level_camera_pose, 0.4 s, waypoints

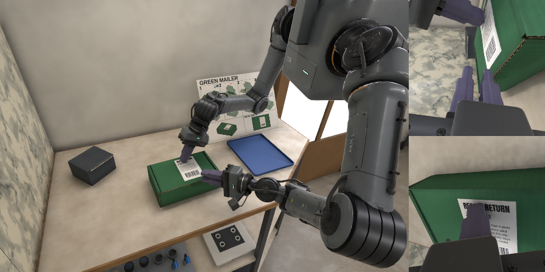R -64 564 688, -38 91 -18, 82 42 39, 0. L 19 549 581, -88 17 43, 9 98 -19, 13. Base. Camera 1449, 1 56 83, 100 -3 0
R484641422462591482582542539000 L505637395412517543509598481013 B500500500

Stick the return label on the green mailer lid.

R486639417462591482582542539000 L496627380411516543509598481030
